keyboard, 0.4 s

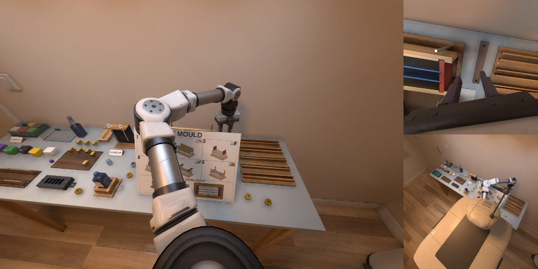R 123 501 559, -1 100 0, 96 1 29, 42. Base. Camera 1486, 0 68 73, 100 0 0

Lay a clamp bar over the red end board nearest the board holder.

> d27 f53 s3 k1 e19
